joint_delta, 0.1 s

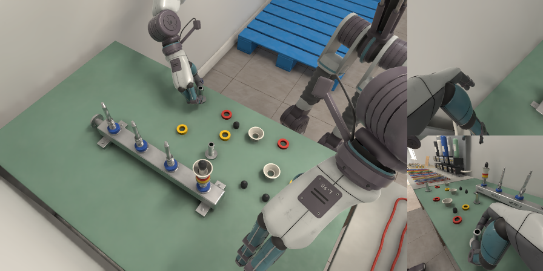R joints 77 73 -98 109 118 -30 -31, 482 -258 24, -33 32 -89, 70 71 0, 9, tips 24 36 133, 26 77 135, 9 54 93. L joints 66 43 -34 112 43 -95 39, 730 242 322, 0 0 -100, -100 0 0, 119, tips 21 13 152, 30 -130 154, 6 -130 154. Torso joints 523. Base. Camera 900 271 794, -35 -43 -83, -77 64 -2

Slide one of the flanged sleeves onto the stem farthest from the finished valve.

R506495483493511510486498t500498500i500495500m500500500 L500500501501500500500500 B500500500
